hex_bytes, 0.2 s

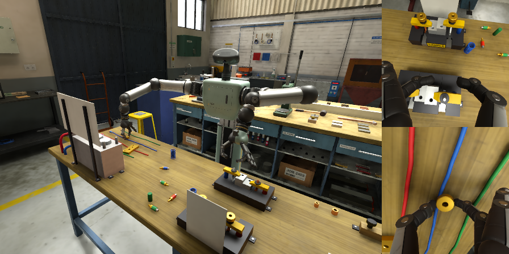R -501 632 1450, 0 100 0, 26 0 96, 32, tips 0 -26 145, 23 99 132, 0 24 147, -23 102 130. L 200 466 809, -32 82 -47, -82 0 57, 39, tips 0 30 129, 23 -101 131, 0 -28 131, -23 -103 129. Base. Camera 655, 1 35 94, 100 -2 0

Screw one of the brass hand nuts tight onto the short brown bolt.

800800800800800800E368008BC7BE8007A98488006FD78B8007CC827800800800800800800AF0800800800800800800800800800800800800800800800
